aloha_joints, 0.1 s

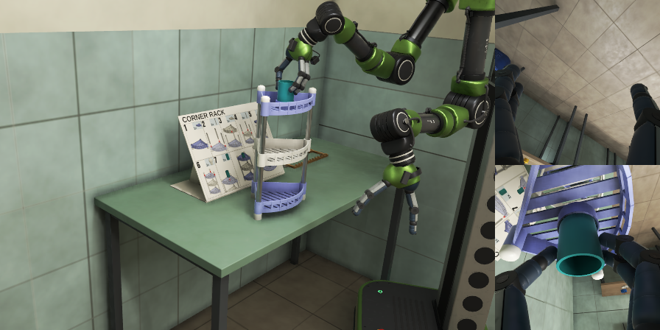R joints -45 30 93 -35 -93 -102, 563 186 400, 22 33 -92, -81 59 1, 48, tips 0 -32 145, 12 33 147, -12 33 146. L joints 50 -15 110 -27 -105 -44, 244 489 147, 22 24 -95, -97 -8 -24, 126, tips 0 75 145, 12 -74 147, -12 -74 147. Torso joints 734. Base. Camera 360 1624 660, 20 -92 -34, -97 -23 5
[0.877, -0.261, 1.918, -0.466, -1.835, -0.770, 1.00, 0.000, 0.075, 0.145, 0.012, -0.074, 0.147, -0.012, -0.074, 0.147, -0.785, 0.527, 1.623, -0.618, -1.624, -1.778, 0.38, 0.000, -0.032, 0.145, 0.012, 0.033, 0.147, -0.012, 0.033, 0.146, 0.734, 0.000, 0.000, 0.000]

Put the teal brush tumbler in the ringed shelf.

[0.878, -0.261, 1.919, -0.466, -1.835, -0.771, 1.00, 0.000, 0.075, 0.145, 0.012, -0.074, 0.147, -0.012, -0.074, 0.147, -0.784, 0.529, 1.624, -0.618, -1.626, -1.780, 0.48, 0.000, -0.042, 0.145, 0.012, 0.042, 0.147, -0.012, 0.042, 0.146, 0.734, 0.000, 0.000, 0.000]
